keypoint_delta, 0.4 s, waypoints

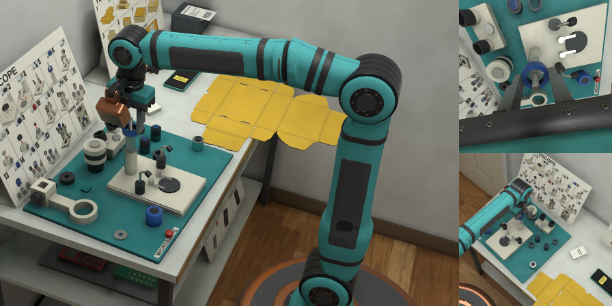R -153 975 1306, 0 100 0, 92 0 -39, 41. Camera 1158, 6 62 78, 100 -10 0

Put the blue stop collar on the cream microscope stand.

R501512501508500496490500504
